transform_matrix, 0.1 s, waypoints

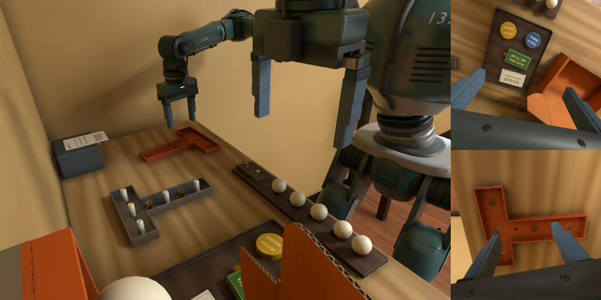R 372 -466 107, 0 0 -100, 100 9 0, 70. L 509 62 308, 0 0 -100, 0 100 0, 110. Base. Camera 784 272 452, -54 -70 -48, -78 63 -4
right matrix: -0.094 0.996 0.000 0.372 0.996 0.094 0.003 -0.466 0.003 0.000 -1.000 0.107; gripper: 0.070
left matrix: -1.000 -0.001 0.000 0.509 -0.001 1.000 -0.001 0.062 0.000 -0.001 -1.000 0.308; gripper: 0.110
base: 0.000 0.000 0.000

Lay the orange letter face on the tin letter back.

right matrix: 0.261 0.965 0.001 0.370 0.965 -0.261 0.003 -0.477 0.003 0.000 -1.000 0.102
left matrix: -1.000 -0.001 0.000 0.510 -0.001 1.000 0.000 0.062 0.000 0.000 -1.000 0.308
